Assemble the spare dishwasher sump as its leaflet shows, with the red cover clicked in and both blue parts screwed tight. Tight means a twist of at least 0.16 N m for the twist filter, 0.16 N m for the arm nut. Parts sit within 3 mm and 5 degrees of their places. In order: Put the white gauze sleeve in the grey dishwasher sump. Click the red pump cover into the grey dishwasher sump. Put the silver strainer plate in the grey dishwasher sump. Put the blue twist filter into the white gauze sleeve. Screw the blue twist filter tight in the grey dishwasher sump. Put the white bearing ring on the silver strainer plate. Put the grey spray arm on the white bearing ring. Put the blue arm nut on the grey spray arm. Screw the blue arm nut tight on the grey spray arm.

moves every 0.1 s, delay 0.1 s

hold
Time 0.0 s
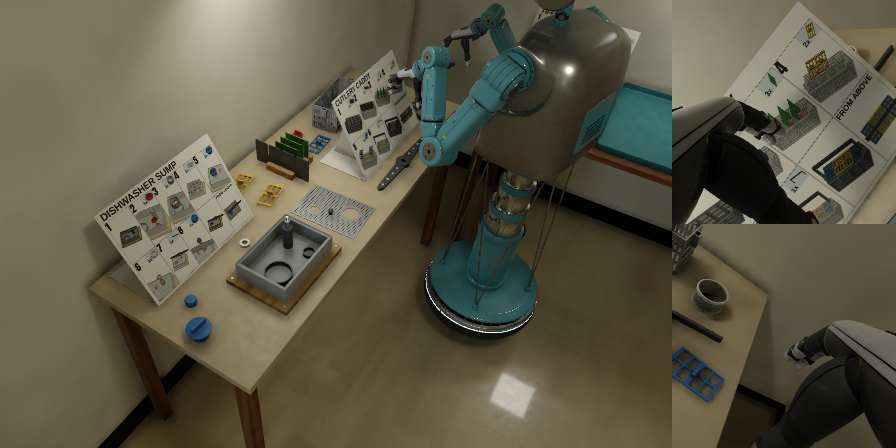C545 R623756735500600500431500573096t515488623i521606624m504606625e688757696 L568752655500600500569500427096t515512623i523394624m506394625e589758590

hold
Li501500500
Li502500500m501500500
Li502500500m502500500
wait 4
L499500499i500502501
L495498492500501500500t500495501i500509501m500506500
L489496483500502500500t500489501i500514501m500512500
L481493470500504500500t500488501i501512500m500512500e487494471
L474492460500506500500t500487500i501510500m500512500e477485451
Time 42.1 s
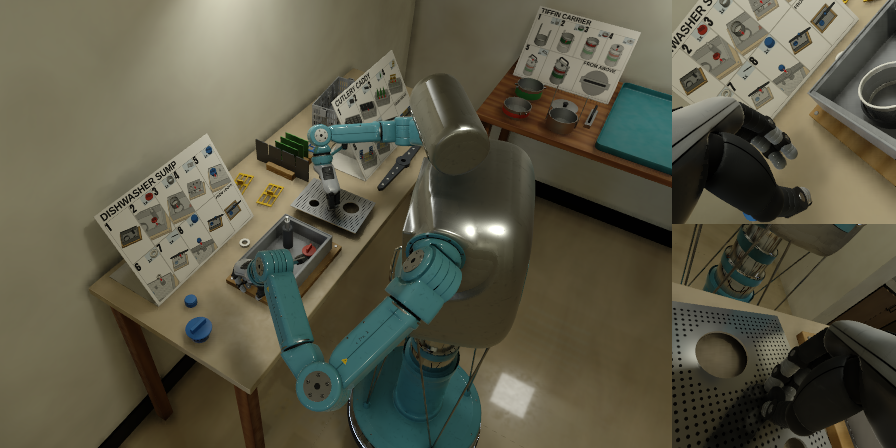C545 R506795567499600500527500404006t515535624i524557626m506554625e565747600 L457775461500600499574499433030t515476624i524431625m507431625e504746383

R505464479500512500500t502516495m500494497 L494500474500510500500
R506469472500518499500i497490497 L497500487500505500500
R507473466500522499500i497491497 L499499496500502500500
R506476460499526500500 L500500499
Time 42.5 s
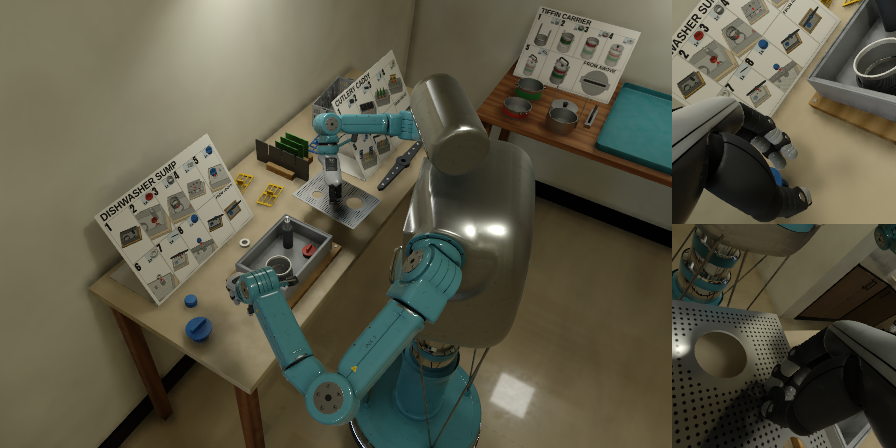C545 R508780557500600501506501400006t515535624i524557626m507555625e568744603 L454775452500600500565500424030t515476624i524431625m507431625e508740374

R503478458499528500500
R496479459499528500500
R488480461499528500500
R481481466499528500500
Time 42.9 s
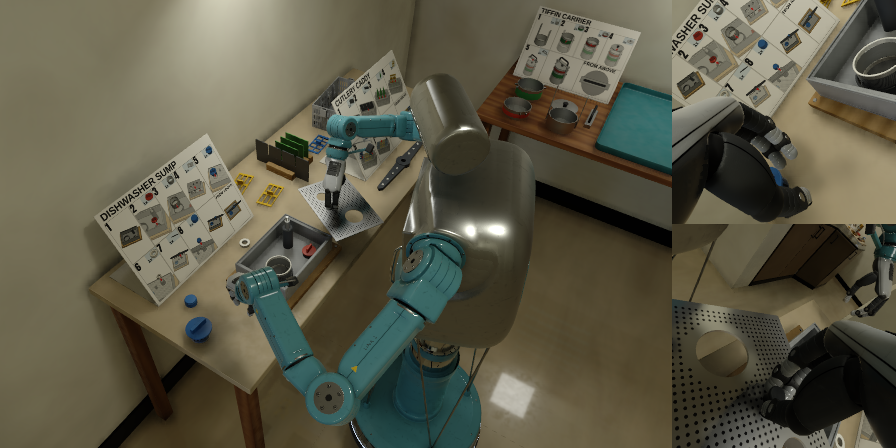C545 R508771540500600501467501406006t516535624i524557626m507555625e569744603 L454775452500600499565500424030t515476624i524431625m507431625e508740374

R475483471499528500500
R469484474500528500500
R465484475500529500500
R461484477500529500500
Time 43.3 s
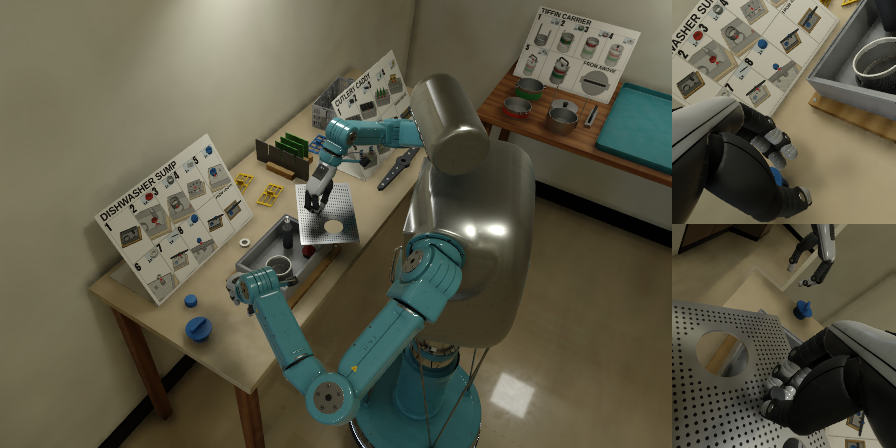C545 R496764528500600501432501427006t516535624i524557626m507555625e556747595 L454775452500600499565500424030t515476624i524431625m507431625e508740374

R461486479500528500500
R463490482500527500500
R467495484500524501500
R472502486500519501500
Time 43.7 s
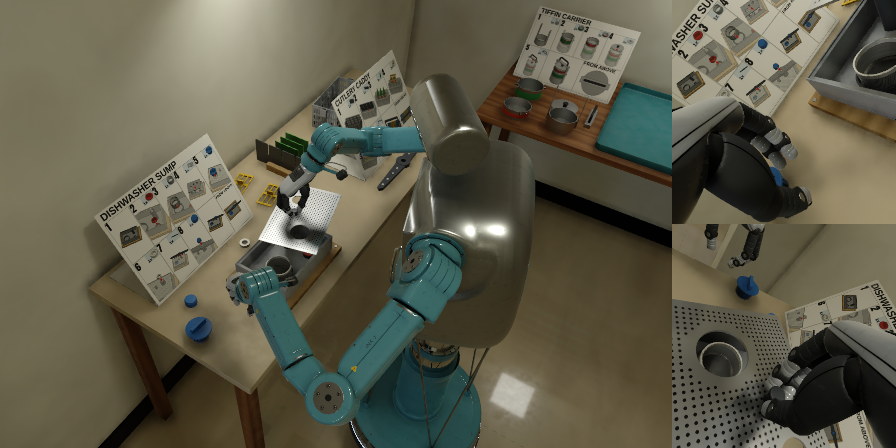C545 R479759519501600501408501460006t516535624i524557626m507555625e539746583 L454775452500600499565500424030t515476624i524431625m507431625e508740374

R477508489500514500500
R484513493500508500500
R491515496
R497511499
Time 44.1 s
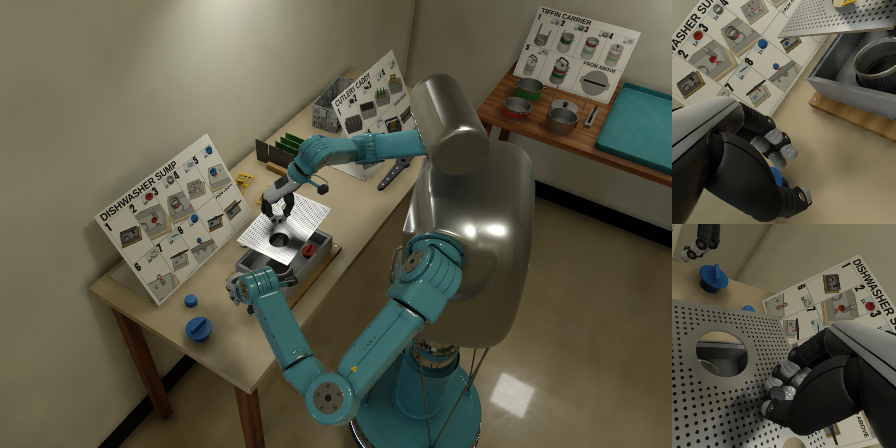C545 R471762515501600501403501477006t516535624i524557626m507555625e533746574 L454775452500600499565500424030t515476624i524431625m507431625e508740374

hold
hold
hold
R500507501497502500500
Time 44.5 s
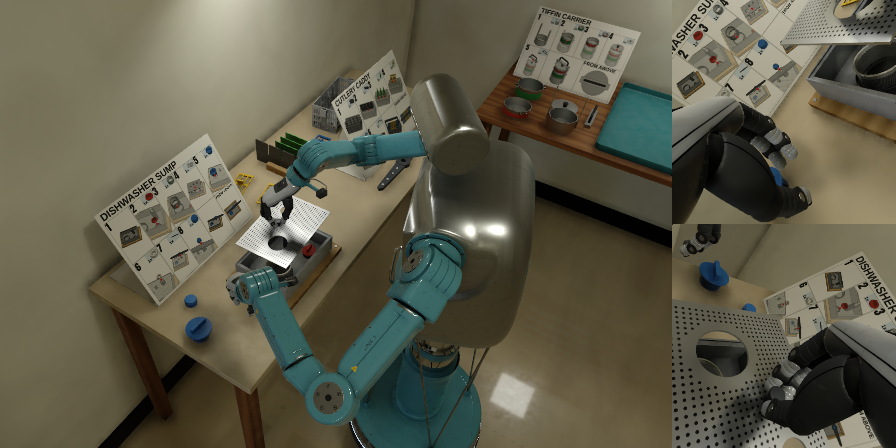C545 R470764515500600501403500477006t516535624i524557626m507555625e533747573 L454775452500600499565500424030t515476624i524431625m507431625e508740374

R501515502494504501500
R501521502
R501523501
R500522500
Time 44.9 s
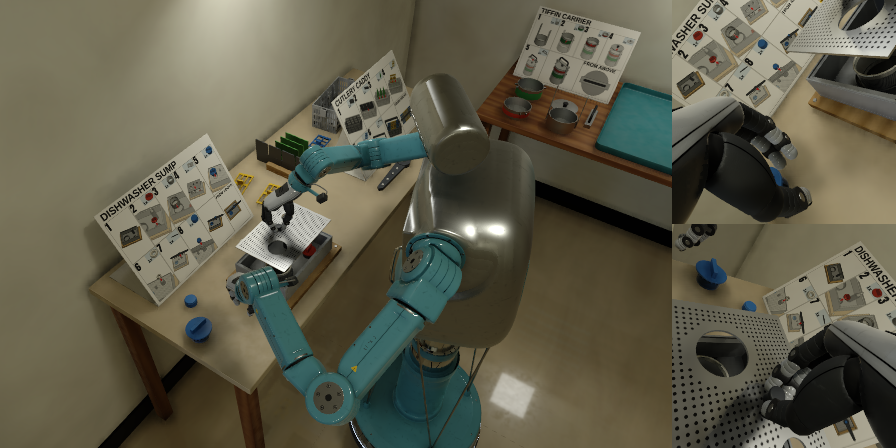C545 R470771516499600495402498480006t516535624i524557626m507555625e537751575 L454775452500600499565500424030t515476624i524431625m507431625e508740374

R500518499
R500510500
hold
R500500500
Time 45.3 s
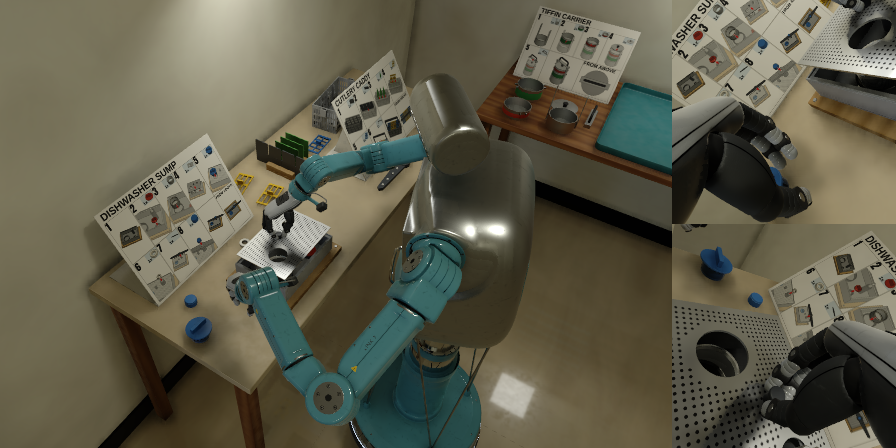C545 R470777515499600495402498480006t516535624i524557626m507555625e540754574 L454775452500600499565500424030t515476624i524431625m507431625e508740374

hold
R500500500
R499501500498501499500
R499502501497501499500
R499505501497500499500i498489496m499494497
R500508501497500499500
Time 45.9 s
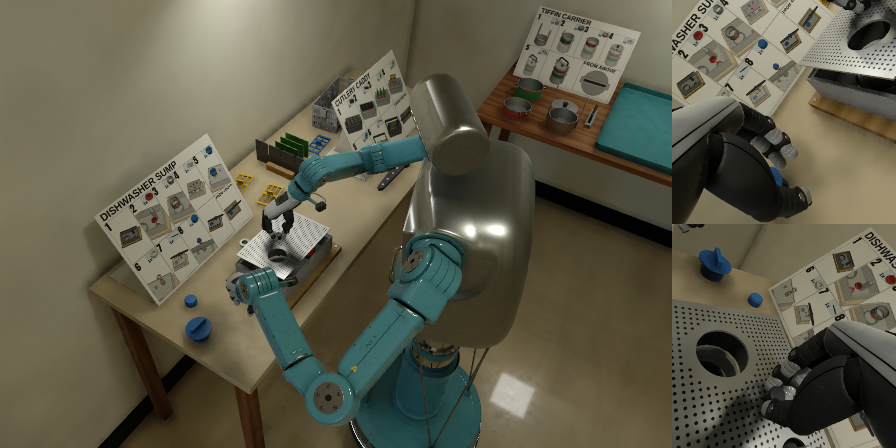C545 R470778515500600493402498481006t516535624i524557626m507555625e541755574 L454775452500600499565500424030t515476624i524431625m507431625e508740374

R501511500
R501512500
R500511499
R500509500
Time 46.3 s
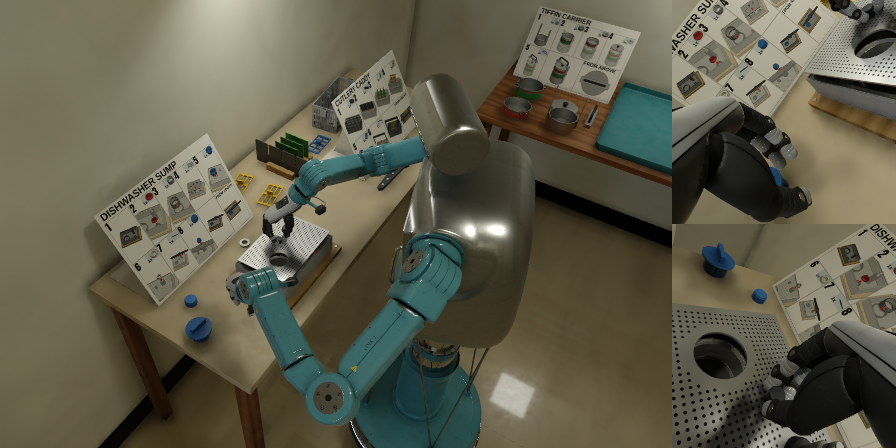C545 R470783515501600490402499481005t515535624i525556626m506554624e543757575 L454775452500600499565500424030t515476624i524431625m507431625e508740374

R500506500
R500504500
R500502500
R500501501
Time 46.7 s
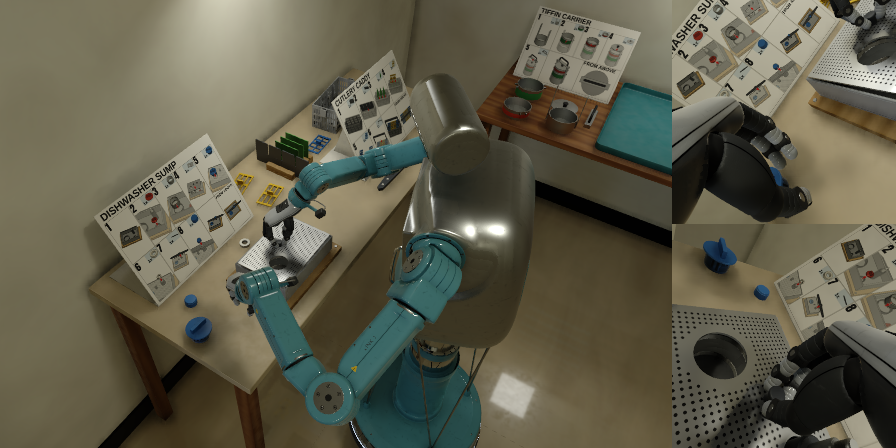C545 R470786515501600491402499481005t515535624i525556626m506554624e544758574 L454775452500600499565500424030t515476624i524431625m507431625e508740374

R500501501501500500500
R500502500503500501500t503516494i496489495m500496498
R500503499503500501500
R500504499
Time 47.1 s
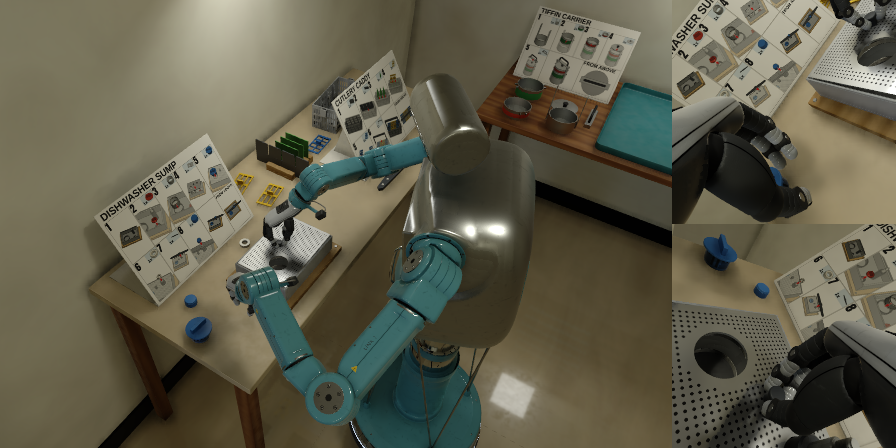C545 R470786516500600493402498481005t515535624i524557626m506554624e544758574 L454775452500600499565500424030t515476624i524431625m507431625e508740374

R500504499501500500500
hold
L499500500
hold
R500503500
R500499500
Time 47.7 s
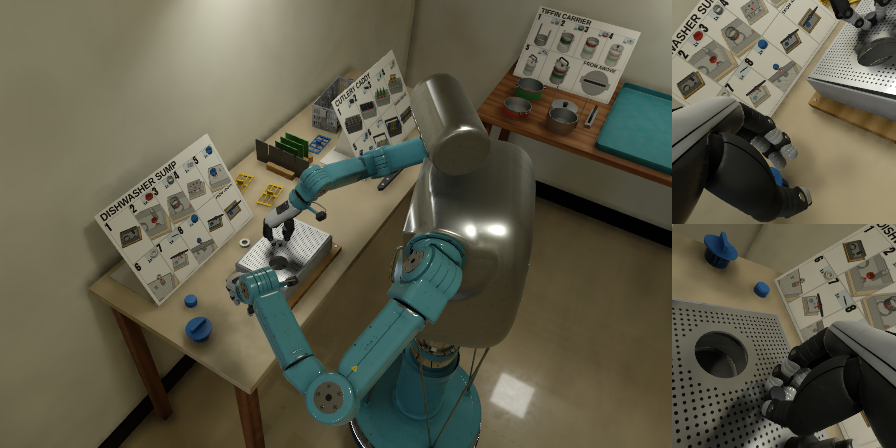C545 R470786516500600495402499481005t515535624i524557625m506554624e543758574 L454775452500600499565500424030t515476624i524431625m507431625e508740374

R500495499
R500494499
R500496500
hold
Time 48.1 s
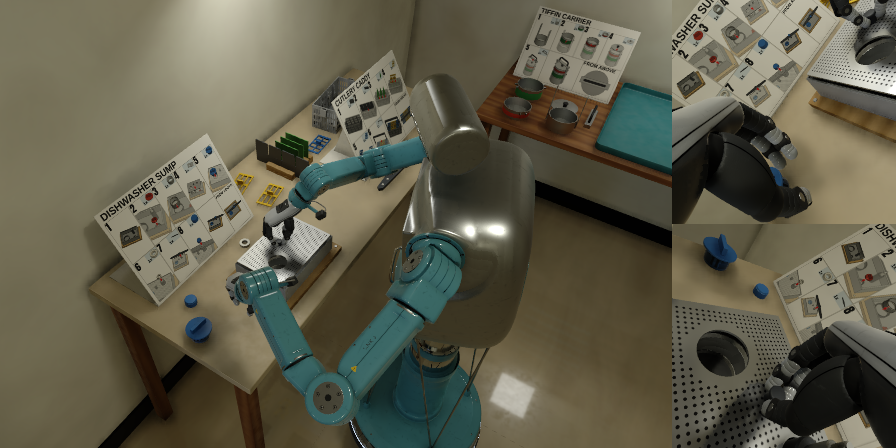C545 R470784515500600495402499481005t516536624i524557625m506554624e543757574 L454775452500600500565500424030t515476624i524431625m507431625e508740374

hold
R500499500499499500500t501515495m500497499e500497504
R500499500497499500500
R500500501
R500502501498500499500
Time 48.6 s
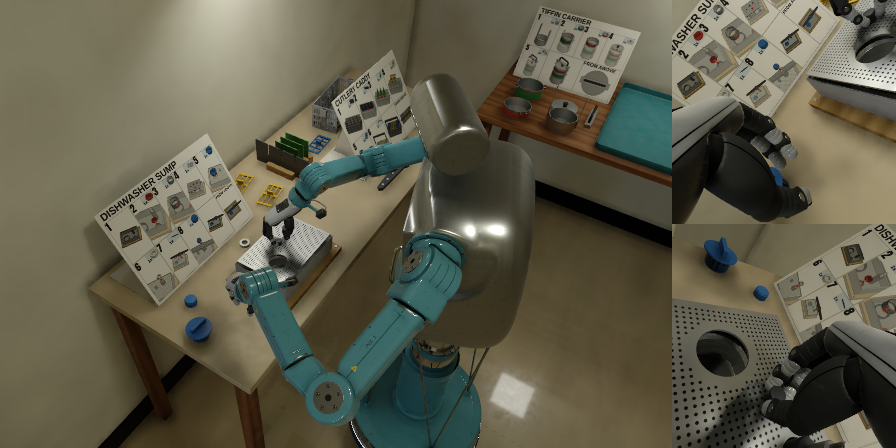C545 R470784515499600493402498480005t516536624i524557625m506554625e543757575 L454775452500600499565500424030t515476624i524431625m507431625e508740374

R500503500
R500503500499500500500
R500502500
R500501501
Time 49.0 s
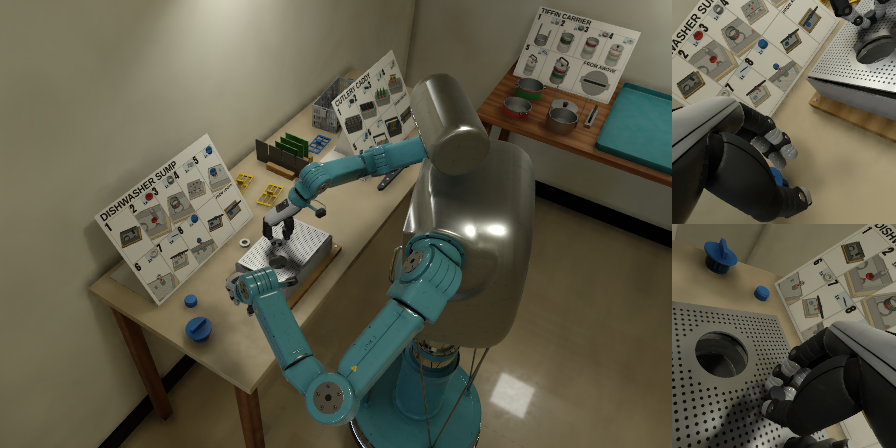C545 R470785515500600491402498480005t516535624i524557625m506554624e544757575 L454775452500600499565500424030t515476624i524431625m507431625e508740374

R500502501501500500500
R500503500502500500500
R500503499503500501500
R500502499
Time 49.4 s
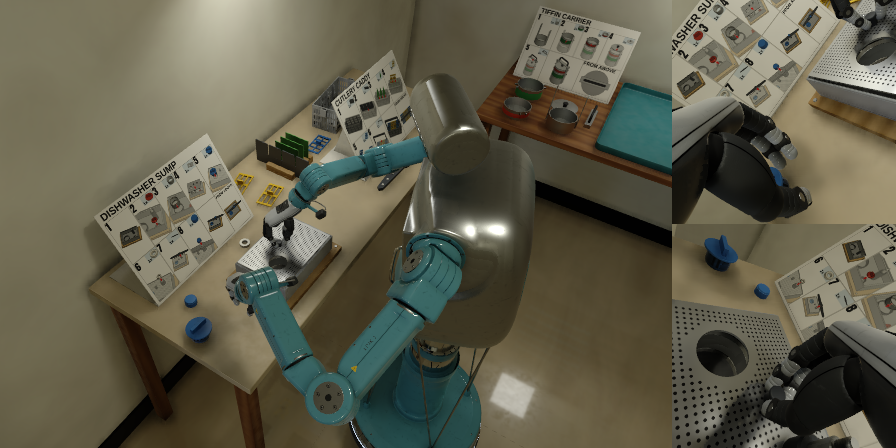C545 R470786516500600493402498480005t516536624i524557625m506554624e544757575 L454775452500600499565500424030t515476624i524431625m507431625e508740374

R501501499501500500500
hold
R500500500
hold
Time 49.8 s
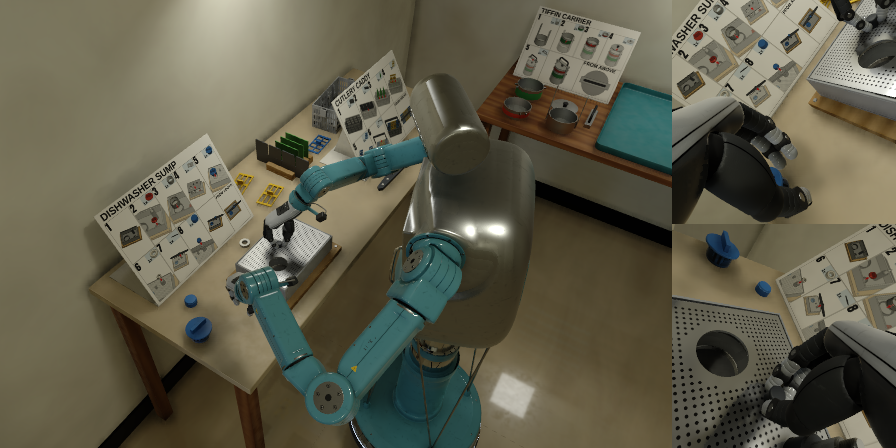C545 R470787516499600495402498480005t516536624i524557625m506554624e544757574 L454775452500600499565500424030t515476624i524431625m507431625e508740374

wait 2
Rt500508498i499494498m500499500 L490503500500497499500
Rt499500500i500499500m500499500 L479505499500494499500
Rt500499500i500501500m500501500 L465507499500491500500
R500500500t500498500i499502500m500502500 L453509498500488501500
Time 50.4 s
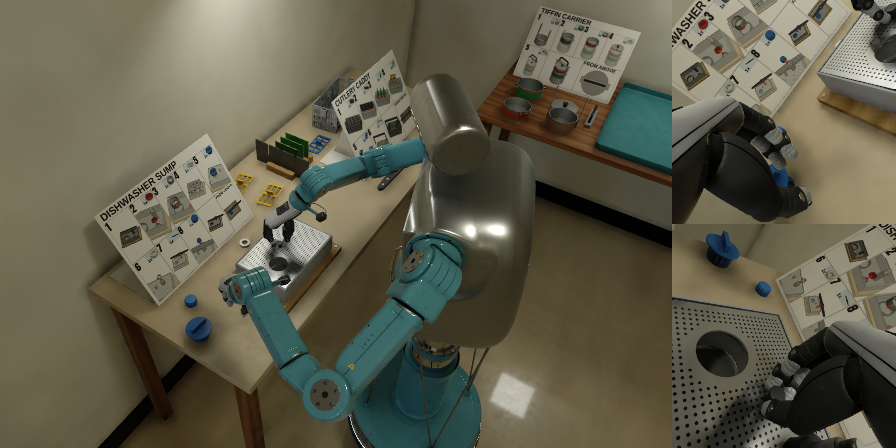C545 R470787516499600495402498480007t516535624i524558626m506554625e544757574 L448777452501600499569499428030t515476624i524431625m507431625e507741376

R500499500t500498500i499502500m500503500 L449510498500487501500
R500497500t500497500i500502500m500504500 L451510498500487500500
R500489500t500492500i500508499m500512500 L462508498500489500500
R500479500i500508499m500513500 L474505499500493501500
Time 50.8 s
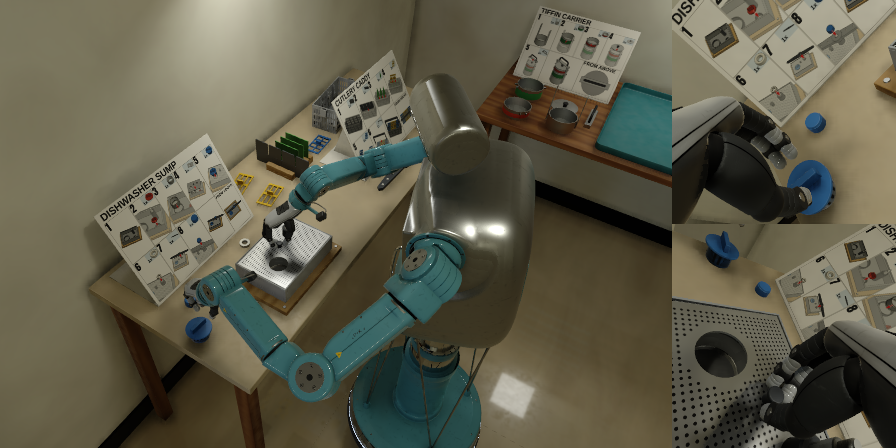C545 R470786516500600495402499480014t515531624i524561626m506558625e543757574 L428781452502600500581499442030t515476624i524431625m507431625e500744388

R500467501t500496500m500507500 L486502499
R501458502t499500500i500501500 L495500499499499501500
R504456507t500501500 L500500500499499501500
R508459514t500497500i500502500m500503500
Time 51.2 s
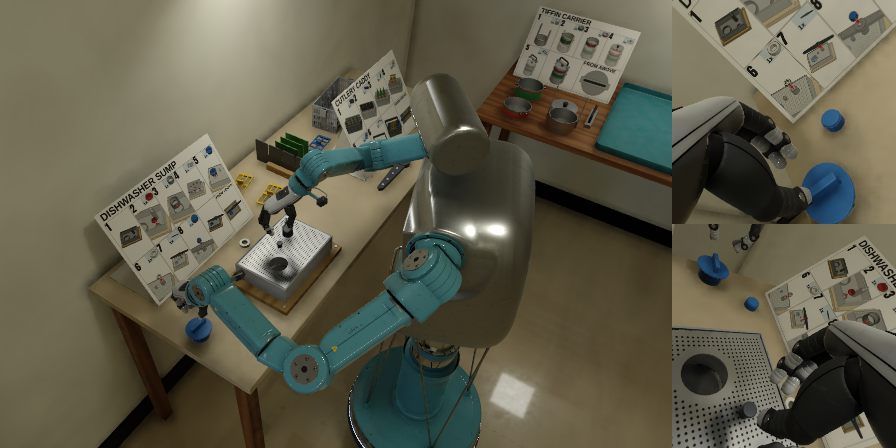C545 R471771516499600494402498480027t515526624i524568625m506568625e539753575 L423782451501600499584499445030t515476624i524431625m507431625e497744392

R516472528501500500500t500491500i500509500m500509500
R524488541502500500500t500486500i500514500m500514500
R529505549502498499500t500483500i500516500m500516500
R531517552502495499500t500486500i500513500m500513500e551498545
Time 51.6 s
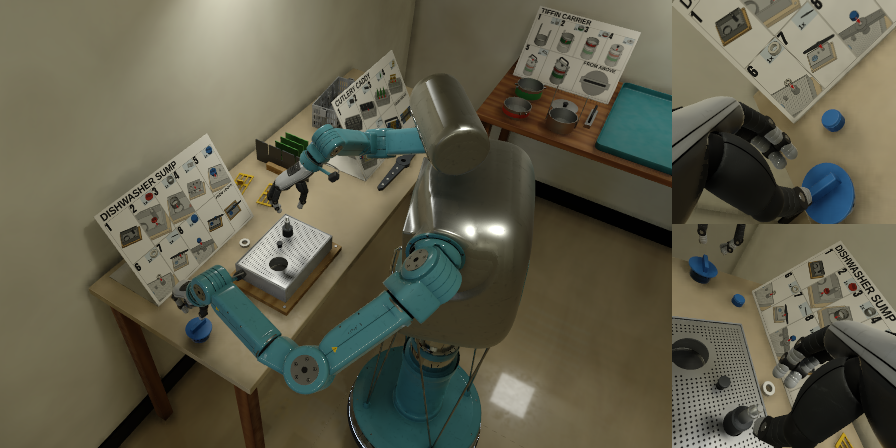C545 R479761530499600496402498480048t515516624i524579625m506579625e543748584 L423782452500600499584499446030t515476624i524431625m507431625e497744392

R532522553502490499500
R532522552502484500500
R529520547501480500500
R525518542501480499500
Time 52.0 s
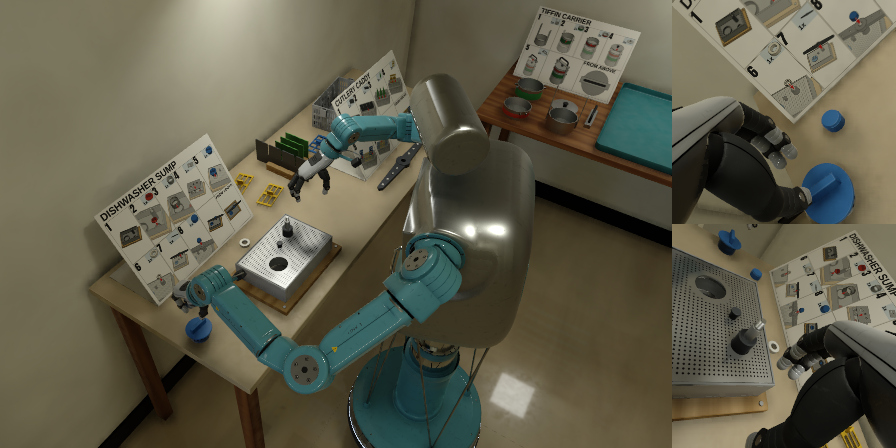C545 R493770551499600499408499462069t515505624i524589625m506589625e567745602 L423782452500600499584499446030t515476624i524431625m507431625e497744392

R519513532501484499500
R512509522501490500500
R506505511501495500500
hold
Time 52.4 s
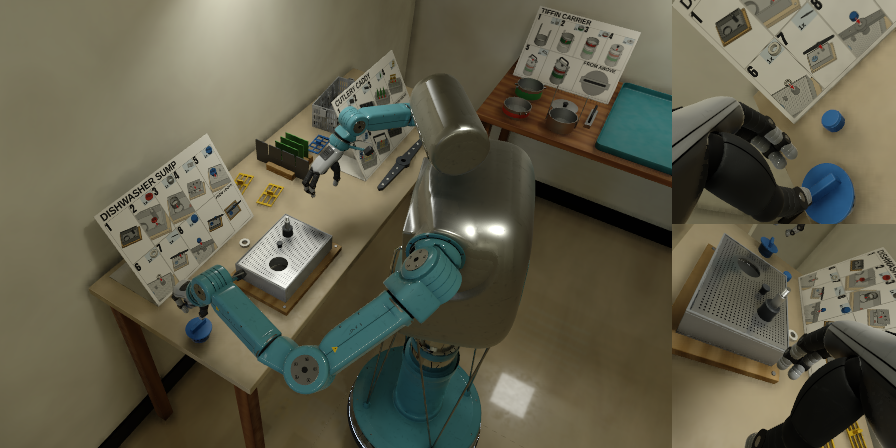C545 R501775563500600500417500444070t515504624i524589625m506589625e583737609 L423782452500600499584499446030t515476624i524431625m507431625e497744392

hold
hold
L499509499501502500500
L499517498501504500500t500497500i500502500m500503500
R500500500 L500522498501504500500t500495500i500505500m500505500
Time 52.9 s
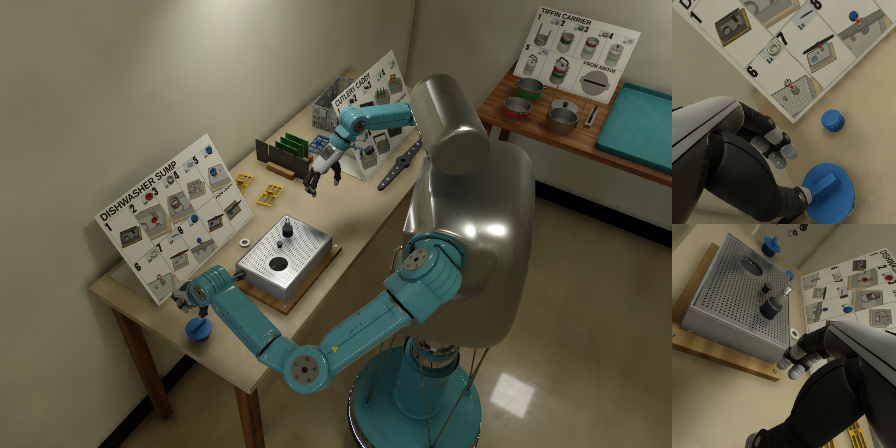C545 R501775564500600500417500444070t515504624i524589625m506589625e584736609 L423783451500600500583500445030t515476624i524431625m507431625e497745392

L500523499t500495500m500505500
L501522500t500495500i500505500m500505500
L500519500t500496500i500505500m500505500
L500512500t500496500i500505500m500505500
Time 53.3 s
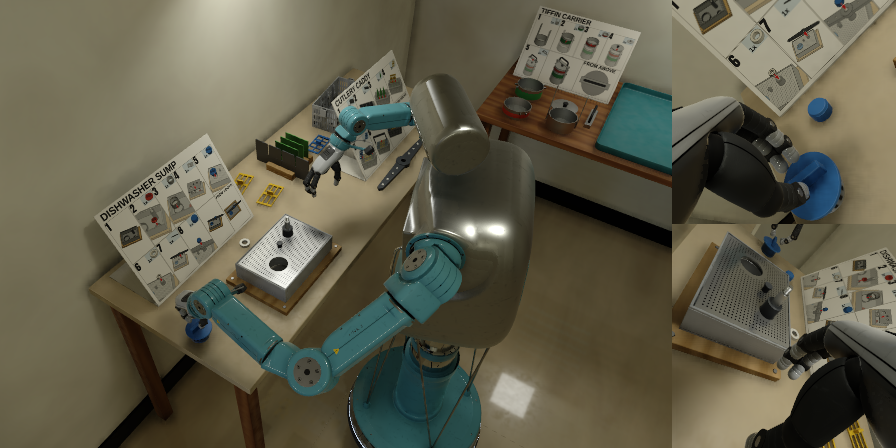C545 R501775564500600500417500444070t515504624i524589625m506589625e584736609 L423792451500600501581500442019t515470624i524436625m507436625e499748393

Lt500496500i500505500m500505500
Lt500496500i500505500m500505500
Lt500496500i500505500m500505500
Lt499500500i500505500m500501500
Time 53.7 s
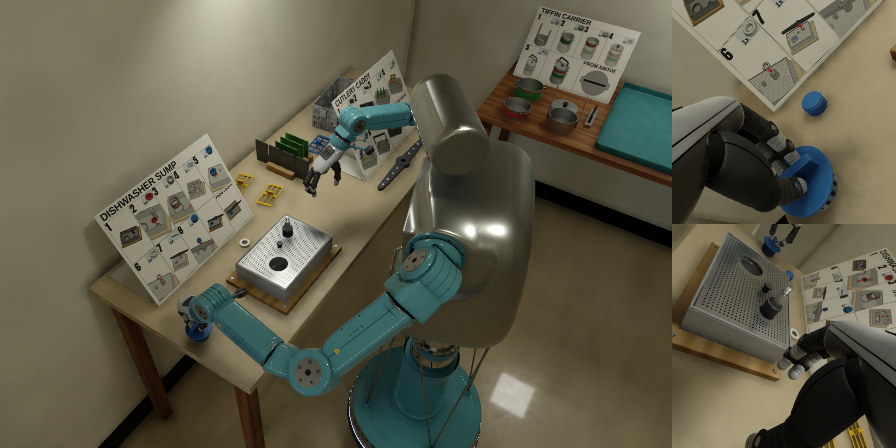C545 R501775564500600500417500444070t515504624i524589625m506589625e584736609 L423795451500600501581500442008t515466625i524442626m507442625e499749393

Lt500495498i500502499m499502499
Lt501487496i499504498m499505497
Lt502481493i498506497m499508496
L500499500i498508497
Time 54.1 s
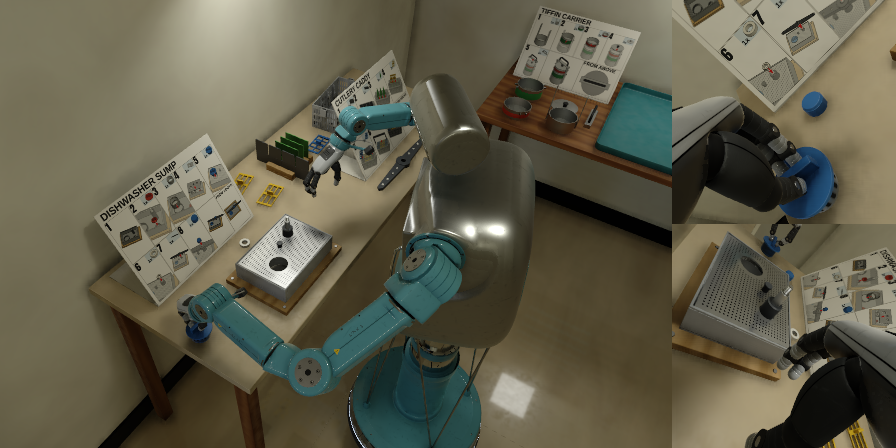C545 R501775564500600500417500444070t515504624i524589625m506589625e584736609 L423795451500600501581500442006t515465624i524444625m506444625e499749393

L500491500t502482494i498509497m500509496
L502481500
L512474500
L525472501
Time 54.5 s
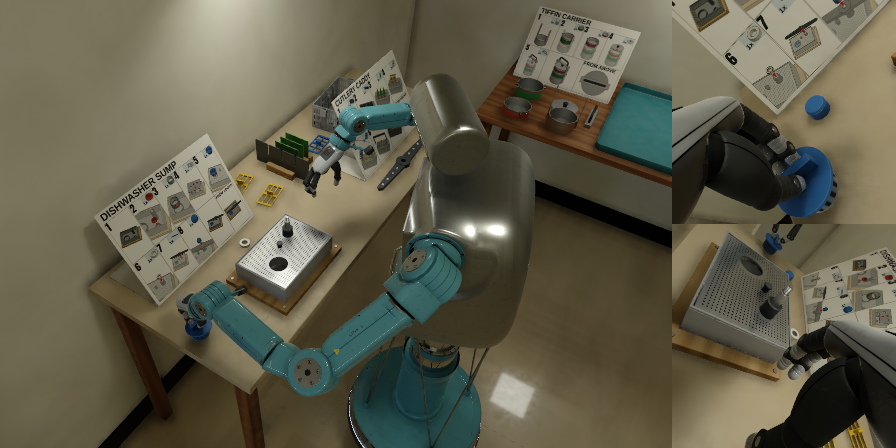C545 R501776564500600500417500444070t515504624i524589625m506589625e584736609 L423792451500600500581500442005t515464624i523444626m507444625e499748392

L539475503
L548478503
L550481503
L546484503e513491479
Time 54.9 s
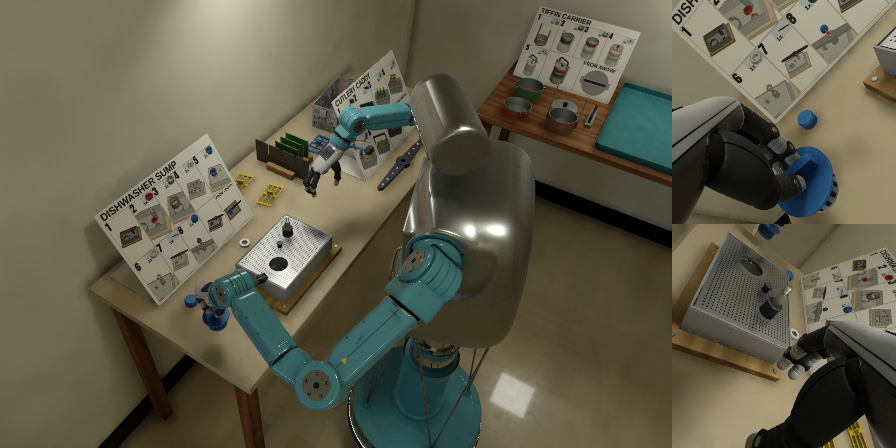C545 R501775564500600500417500444070t515504624i524589625m506589625e584736609 L438781452499600500582501442005t515464624i523444626m507444625e504746383

L536489503
L525494502
L512497501
hold
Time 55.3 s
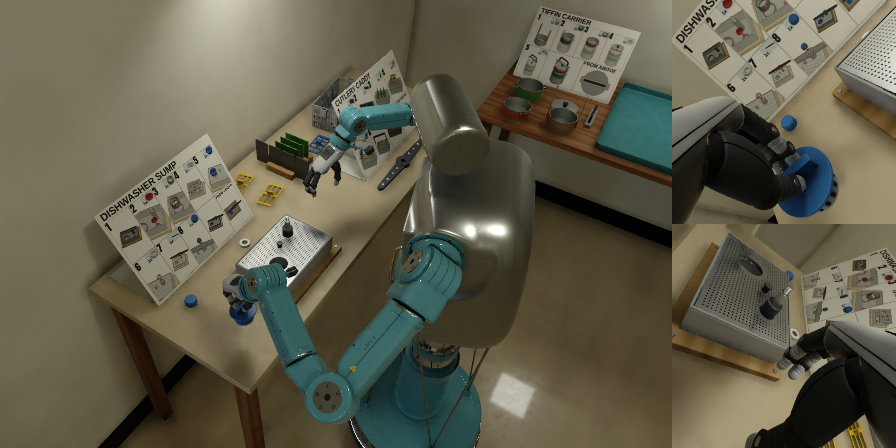C545 R501775564500600500417500444070t515504624i524589625m506589625e584736609 L453776452499600500582501442005t515464624i523444626m507444625e509743376

hold
L500500500
B500499499
B500496490
B500491474
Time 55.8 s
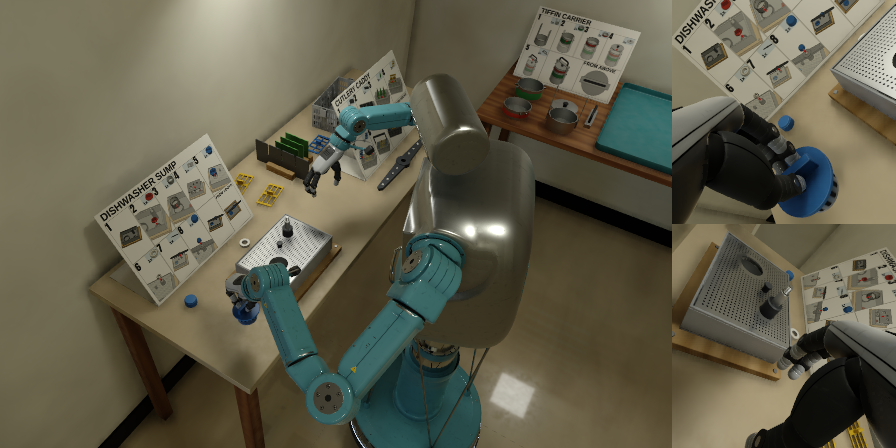C545 R501775564500600501417500444070t515504624i524589625m506589625e584736609 L454775452500600501581500442005t515464624i523444626m507444625e509743376

B500486457
B500482445
B500480440
B500480441
